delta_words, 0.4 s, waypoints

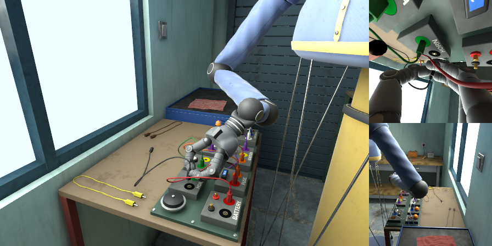R 20 373 555, -69 65 -31, 53 16 -84, 0, tips 0 -10 159, 15 -1 158, -15 17 162. Base. Camera 453, 0 36 93, 100 -1 0

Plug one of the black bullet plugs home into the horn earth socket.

R right 1 down 1 away 1 tipaway 5 ccw 7 tipright 6t500517488i500492494m500480490 B500500500
